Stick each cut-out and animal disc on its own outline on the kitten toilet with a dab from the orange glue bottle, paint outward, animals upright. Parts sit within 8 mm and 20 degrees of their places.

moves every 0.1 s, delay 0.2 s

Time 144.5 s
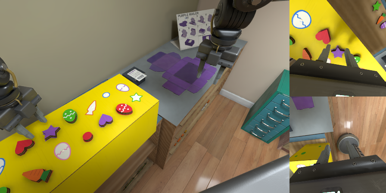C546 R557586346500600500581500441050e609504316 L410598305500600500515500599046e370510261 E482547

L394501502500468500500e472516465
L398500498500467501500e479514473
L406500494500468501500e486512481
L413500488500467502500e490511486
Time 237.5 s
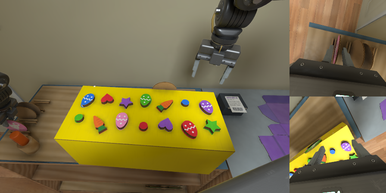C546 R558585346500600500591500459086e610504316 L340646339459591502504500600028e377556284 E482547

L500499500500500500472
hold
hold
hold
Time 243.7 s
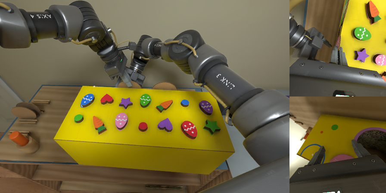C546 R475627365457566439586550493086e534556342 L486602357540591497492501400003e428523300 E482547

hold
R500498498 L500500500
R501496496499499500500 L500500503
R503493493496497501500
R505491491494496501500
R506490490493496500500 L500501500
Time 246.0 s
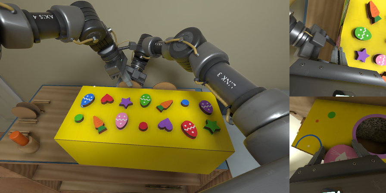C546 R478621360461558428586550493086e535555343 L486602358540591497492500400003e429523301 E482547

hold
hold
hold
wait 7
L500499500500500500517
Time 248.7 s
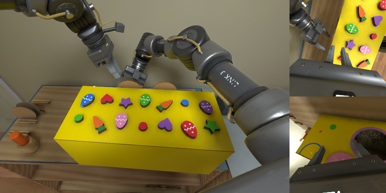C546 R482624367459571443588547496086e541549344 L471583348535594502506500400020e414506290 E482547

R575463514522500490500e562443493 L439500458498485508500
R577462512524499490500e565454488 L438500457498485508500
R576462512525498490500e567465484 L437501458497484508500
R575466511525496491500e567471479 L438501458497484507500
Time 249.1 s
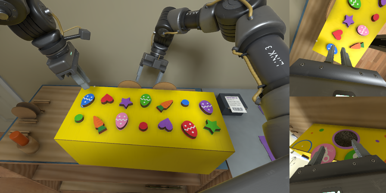C546 R511610373470590468594534508086e567526342 L446582332524597507528500404020e392501275 E482547

R575471512525496491500e567480475 L438501459496484507500
R575482512525495492500 L438501458496485507500
R574493512526494494500 L438501458495485507500
R574507512526493496500e573521468 L438500458495484506500e472500457
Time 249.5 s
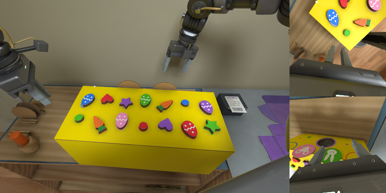C546 R541598378482598502596517523086e596518332 L421583315513599508548500412020e376499259 E482547

R573520512525493497500e573538466 L438500458495484506500e475501457
R571536511520492497500e565550466 L440501459495485506500e478503459
R564545509513492498500 L446502463495486506500
R546538506507494499500 L461505473496490504500
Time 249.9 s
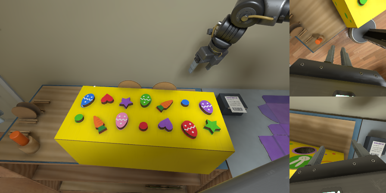C546 R571605383484593533593503537086e624531318 L396583298504600504566500425020e365500241 E482547

R527524503e518524486 L475508484497494503500
R509509502501499500500 L488506493
R503504501 L495503498
hold
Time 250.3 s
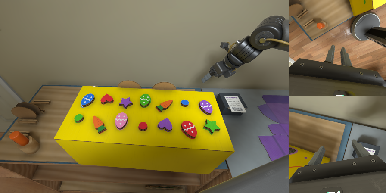C546 R584616384483591537591500542086e633542312 L384585290500600500573500432020e361503234 E482547

hold
hold
B500500502
B500500507
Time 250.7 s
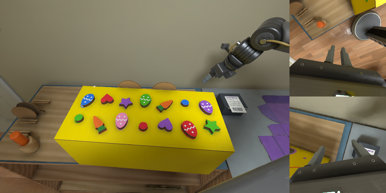C546 R584617384483591537591500542086e633542312 L384585290500600500573500432020e361502234 E482547

B500500516
B500500526
R498499500 L499500499 B500500535
B500500542
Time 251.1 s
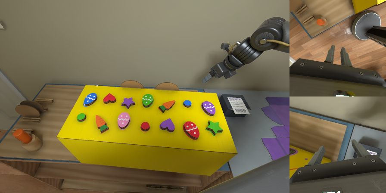C546 R584617384483591537591500542086e633542311 L384585290500600500573500432020e361502234 E482547

B500500549
R499500500 L499500499500499500500 B500500557
R499500500500499500500 B500500564
L499500499 B500500569
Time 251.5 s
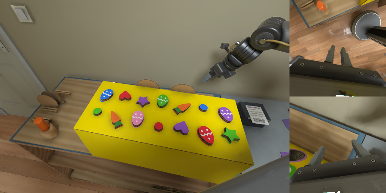C546 R584617385483591537591500542086e633542312 L384585290500600500573500432020e361502234 E482547

R499499500 B500500573
L499500499 B500500578
B500500582
B500500583
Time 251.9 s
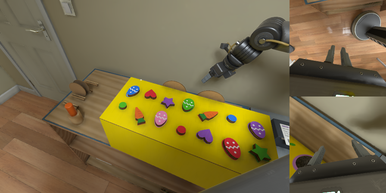C546 R583617385483591537590500543086e633542312 L384585290500600500574500432020e361503234 E482547

L500500499 B500500585
B500500586
R499499500 B500500587
B500500584
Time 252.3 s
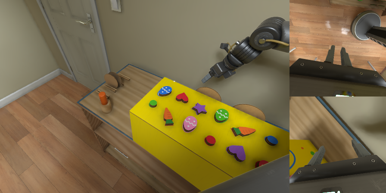C546 R583617385483591537590500543086e633542312 L384585289500600500574500432020e361503233 E482547

B500500582
R501500499 B500500580
B500500576
B500500572
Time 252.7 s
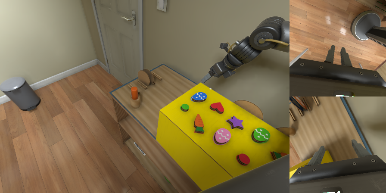C546 R583616385483591537590500543086e633541312 L384585289500600500574500432020e361503233 E482547

B500500566
B500500560
R501500500 B500500553
B500500545
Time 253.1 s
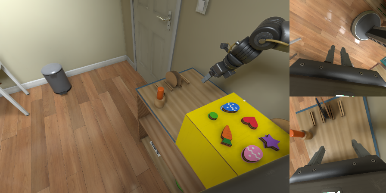C546 R583616385483591537590500543086e633542312 L384585289500600500574500432020e361503233 E482547

R502500499 L501499501 B500500538
B500500530
L501500501 B500500520
R501500500 B500500512
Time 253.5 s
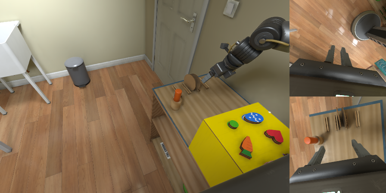C546 R584616385483591537590500543086e633542312 L384585290500600500574500432020e361503234 E482547

R502500499 L501500501500501500500
hold
hold
hold
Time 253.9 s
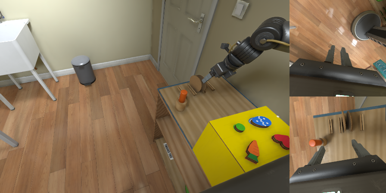C546 R584616384483591537590500543086e634542311 L384585290500600500573500432020e361503234 E482547

hold
R501500504500500500460
R502500511500500500460
R506501526500500500460
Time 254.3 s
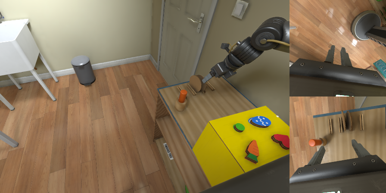C546 R584616385483591537590500543086e633542312 L384585290500600500573500432020e361503234 E482547

R509503541500500500460
R512513553500500500460
R513524558
R513534556
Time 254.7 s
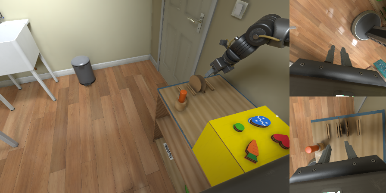C546 R587618400482591537590500543029e626541320 L384585290500600500573500432020e361503234 E482547

R512537550
R508529534
R505517519
R502506507
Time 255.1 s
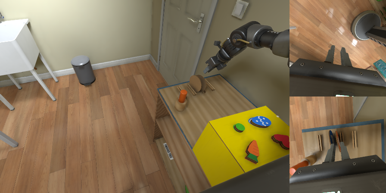C546 R592632419482592536590501543018e609550333 L384585290500600500573500432020e361502234 E482547

hold
hold
hold
hold
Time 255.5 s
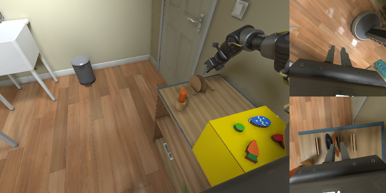C546 R593633421482591537590500543018e606551335 L384585290500600500573500432020e361503234 E482547

hold
R495501498500499500500
R490504496
R490512496
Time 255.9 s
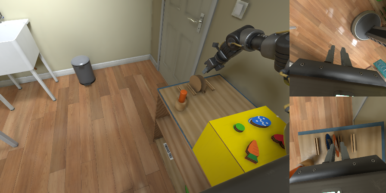C546 R592634421482591537590500543018e607551335 L384585290500600500573500432020e361503234 E482547

R493520497
R496526498
R498525499
R500518500
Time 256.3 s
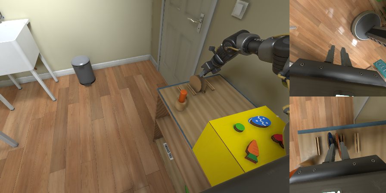C546 R589641419482591537590500544018e606555335 L384585290500600500573500432020e361503234 E482547

R500510500
hold
hold
hold
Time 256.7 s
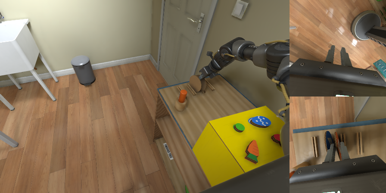C546 R588646419482591537590500544018e605558335 L384585290500600500573500432020e361503234 E482547

R501500500500500500482
hold
hold
hold
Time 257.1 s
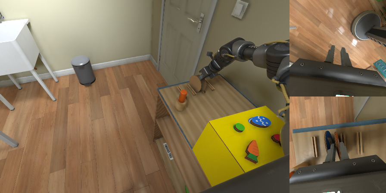C546 R589646419482591537590500544004e605558335 L384585290500600500573500432020e361503234 E482547

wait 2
R499494500
R499485500
R500466500
R500451498
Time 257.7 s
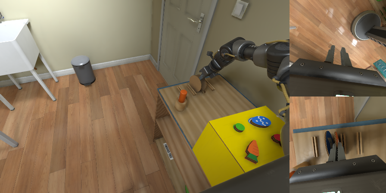C546 R588643419482591537590500543003e606557335 L384585290500600500573500432020e361502234 E482547

R498441492e512461491
R496444482
R493464462499500500500
R491491444
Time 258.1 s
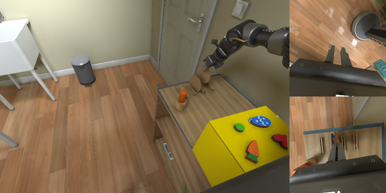C546 R588622416482591537590500544003e612543331 L384585290500600500573500432020e361502234 E482547

R490521434
R490539435
R492538451
R494527470
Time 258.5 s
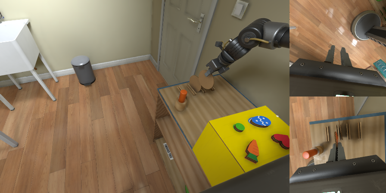C546 R584626393483591537590499543003e628545318 L384585290500600500573500432020e361503234 E482547

R496512488
hold
hold
hold
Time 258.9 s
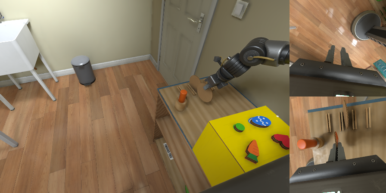C546 R582633385482591536590500543003e632548315 L384585290500600500573500432020e361502234 E482547

hold
B500500498
B500500493
B500500486
B500500480
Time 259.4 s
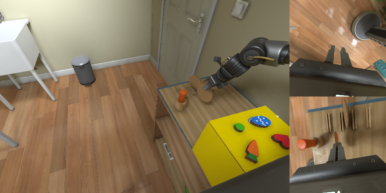C546 R582633385482591536590500544003e632548314 L384585290500600500573500432020e361502234 E482547

R502501499 B500500475
L501499501 B500500469
B500500463
B500500459
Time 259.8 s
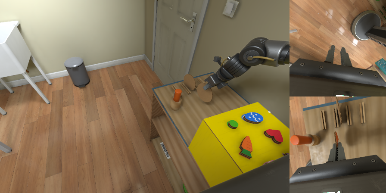C546 R583633385482591536590500544003e633548313 L384585290500600500573500432020e361502236 E482547

L501500500 B500500454
R501500500 B500500449
B500500444
B500500441
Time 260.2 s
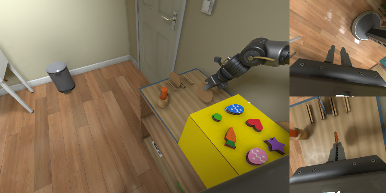C546 R583633384482591536590500544003e634548312 L384585290500600500573500432020e362502237 E482547

L500500500 B500500435
R501499499 B500500431
B500500428
L501500500 B500500425
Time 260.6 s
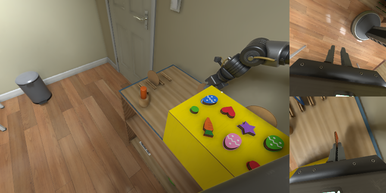C546 R583633385482591536590500544003e635548311 L384585290500600500573500432020e362502238 E482547

B500500422
B500500419
B500500418
B500500414
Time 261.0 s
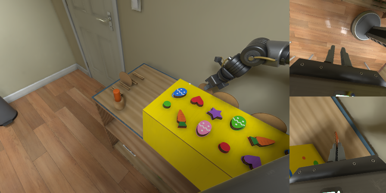C546 R583633384482591536590500544003e635548310 L384585290500600500573500432020e362502239 E482547

B500500413
R501500499500501500500 B500500411
B500500411
B500500409
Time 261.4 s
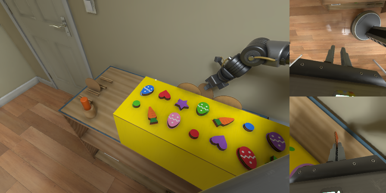C546 R583633384482591536590500543003e635548310 L384585290500600500573500432020e362502239 E482547

B500500410
B500500410
B500500411
B500500412
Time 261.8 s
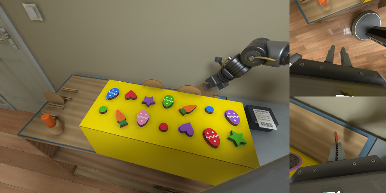C546 R583633384482591536590500543003e635548310 L384585290500600500573500432020e362502239 E482547

B500500412
B500500414
B500500416
R504501499 B500500418
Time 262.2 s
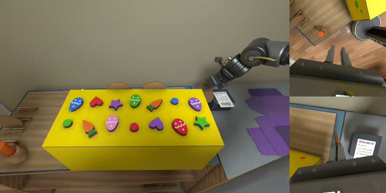C546 R583633384482591536590500543003e635548310 L384585290500600500573500432020e362502239 E482547

B500500421
B500500424
B500500427
R499501502501500498500 B500500430
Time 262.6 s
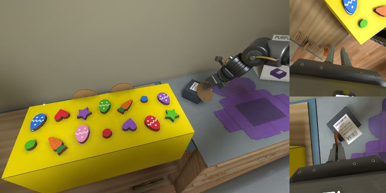C546 R583632384481591536590502543003e635548311 L384585291500600500573500432020e362503239 E482547

B500500436
B500500440
B500500444
B500500448
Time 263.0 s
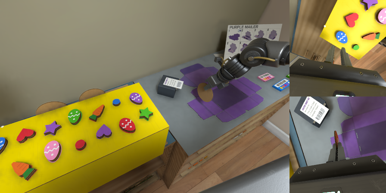C546 R583633384483591537590500543003e634548311 L384585290500600500573500432020e362502237 E482547

R500500501 L500500500 B500500453
B500500459
B500500464
B500500469
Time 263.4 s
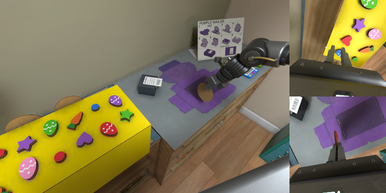C546 R583633384483591537590500543003e633548312 L384585290500600500573500432020e361502236 E482547

R499499500 B500500474
R499500500 B500500481
B500500486
R498500500 L499500499 B500500492
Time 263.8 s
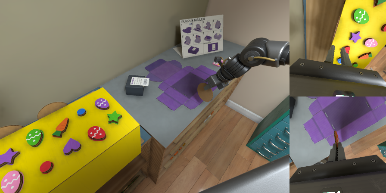C546 R583633385483591537590500543003e632548314 L384585290500600500573500432020e361502235 E482547

hold
hold
L499500499
hold
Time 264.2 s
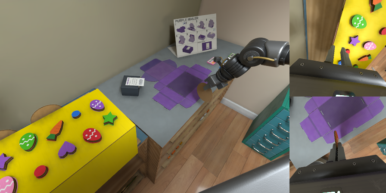C546 R582633385483591537590500543003e631548315 L384585290500600500573500432020e361502234 E482547

hold
R494495498500498500500 L503500504498499500540
R485487496500495500500 L507500511496495500540
R466471493500488500500 L517500526491484500540
